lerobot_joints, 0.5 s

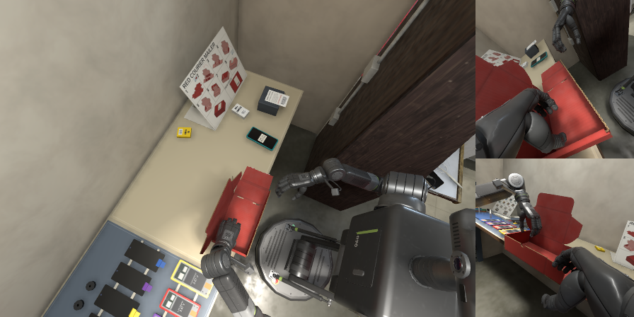R joints -29 24 9 142 56 -54 -1, 286 -154 946, 17 53 -83, 90 25 34, 58, tips 15 10 124, 21 83 125, 4 84 125, -12 84 122, -28 86 109. L joints 37 20 -27 99 66 -96 -42, 432 85 952, -1 1 -100, -8 100 1, 47, tips 15 -16 124, 21 -78 125, 4 -78 125, -13 -79 121, -28 -80 110. Torso joints 363. Base. Camera 411 136 1873, 14 -36 -92, -91 -40 2
{"right_j1.pos": -29.0, "right_j2.pos": 24.0, "right_j3.pos": 8.6, "right_j4.pos": 141.6, "right_j5.pos": 55.7, "right_j6.pos": -54.2, "right_j7.pos": -0.8, "right_grip.pos": 60, "right_thumb_x.pos": 15.0, "right_thumb_y.pos": 10.4, "right_thumb_z.pos": 124.4, "right_index_x.pos": 21.1, "right_index_y.pos": 82.9, "right_index_z.pos": 125.2, "right_middle_x.pos": 4.1, "right_middle_y.pos": 83.7, "right_middle_z.pos": 125.2, "right_ring_x.pos": -12.4, "right_ring_y.pos": 83.9, "right_ring_z.pos": 121.6, "right_little_x.pos": -27.7, "right_little_y.pos": 85.6, "right_little_z.pos": 108.8, "left_j1.pos": 36.8, "left_j2.pos": 20.3, "left_j3.pos": -27.0, "left_j4.pos": 98.8, "left_j5.pos": 65.7, "left_j6.pos": -95.9, "left_j7.pos": -42.5, "left_grip.pos": 49, "left_thumb_x.pos": 14.7, "left_thumb_y.pos": -16.1, "left_thumb_z.pos": 124.3, "left_index_x.pos": 21.2, "left_index_y.pos": -78.1, "left_index_z.pos": 125.3, "left_middle_x.pos": 4.1, "left_middle_y.pos": -78.2, "left_middle_z.pos": 125.1, "left_ring_x.pos": -12.6, "left_ring_y.pos": -78.5, "left_ring_z.pos": 121.3, "left_little_x.pos": -27.6, "left_little_y.pos": -80.4, "left_little_z.pos": 109.5, "t1.pos": 363.2, "forward.pos": 0.0, "left.pos": 0.0, "turn_left.pos": 0.0}

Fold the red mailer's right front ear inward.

{"right_j1.pos": -29.0, "right_j2.pos": 24.0, "right_j3.pos": 8.6, "right_j4.pos": 141.5, "right_j5.pos": 55.8, "right_j6.pos": -54.2, "right_j7.pos": -0.8, "right_grip.pos": 61, "right_thumb_x.pos": 15.1, "right_thumb_y.pos": 10.1, "right_thumb_z.pos": 124.4, "right_index_x.pos": 21.0, "right_index_y.pos": 83.1, "right_index_z.pos": 125.2, "right_middle_x.pos": 4.1, "right_middle_y.pos": 83.5, "right_middle_z.pos": 125.1, "right_ring_x.pos": -12.5, "right_ring_y.pos": 83.7, "right_ring_z.pos": 121.6, "right_little_x.pos": -27.7, "right_little_y.pos": 85.6, "right_little_z.pos": 108.8, "left_j1.pos": 35.8, "left_j2.pos": 18.3, "left_j3.pos": -29.0, "left_j4.pos": 95.4, "left_j5.pos": 64.4, "left_j6.pos": -93.8, "left_j7.pos": -43.2, "left_grip.pos": 61, "left_thumb_x.pos": 14.6, "left_thumb_y.pos": -11.3, "left_thumb_z.pos": 124.3, "left_index_x.pos": 21.2, "left_index_y.pos": -82.5, "left_index_z.pos": 125.3, "left_middle_x.pos": 4.0, "left_middle_y.pos": -82.6, "left_middle_z.pos": 125.1, "left_ring_x.pos": -12.6, "left_ring_y.pos": -82.5, "left_ring_z.pos": 122.3, "left_little_x.pos": -27.8, "left_little_y.pos": -88.8, "left_little_z.pos": 109.5, "t1.pos": 363.1, "forward.pos": 0.0, "left.pos": 0.1, "turn_left.pos": 0.0}
